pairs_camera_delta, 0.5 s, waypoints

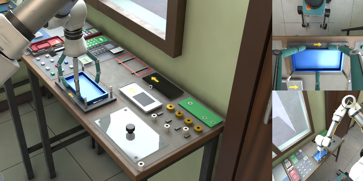R -201 -11 1285, -1 81 59, -11 -59 80, 102, tips 0 -51 199, 44 22 200, -62 36 199. Base. Camera 782, 1 -81 -59

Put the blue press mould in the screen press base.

position x=+1 y=+0 z=+1 rotation rx=+0.0 ry=-0.1 rz=-0.1 grip=+39 thumb thumb_x=+0 thumb_y=-25 thumb_z=+0 index index_x=+20 index_y=+15 index_z=+0 middle middle_x=-14 middle_y=+8 middle_z=+0 | base forward=+0 left=+0 turn_left=+0.0
